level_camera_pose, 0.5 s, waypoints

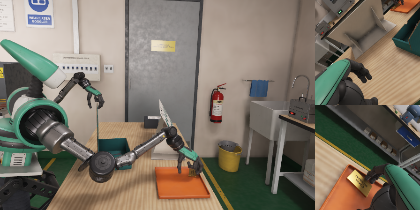R 164 519 1013, 0 100 0, 100 0 2, 66, tips 15 6 124, 24 87 125, 6 88 125, -10 40 66, -21 39 59. L -399 322 1480, 0 100 -1, -100 0 5, 40, tips 16 -19 124, 23 -74 125, 6 -74 125, -10 -41 66, -22 -39 59. Base. Camera 546, 1 20 98, 100 -3 0
R541630503500600500600500502066t500500500i500500500m500500500r500500500l500500500 L400581620500600499400500505040t500500500i500500500m500500500r500500500l500500500 B500500500

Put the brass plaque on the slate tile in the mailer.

L400581620499600499400500505040t500501500l500501500
